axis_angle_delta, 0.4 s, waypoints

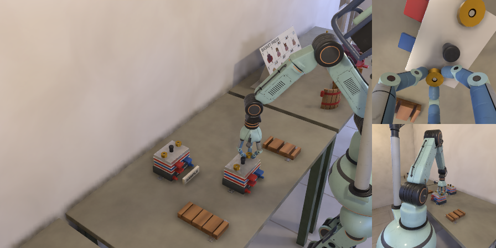R 386 258 120, 0 0 -100, 100 -8 0, 26, tips 0 -19 147, 19 11 147, -19 11 147. Base. Camera -301 1522 1269, 52 -63 -57, -78 -62 -2

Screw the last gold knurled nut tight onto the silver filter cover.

position: 0.0 0.0 0.0; rotation: 0.00 0.08 -1.00 0.2; gripper: 0.6; thumb: 0.0 2.8 -1.7; index: -3.4 -2.0 -2.6; middle: 3.4 -2.0 -2.6
base: 0.0 0.0 0.0
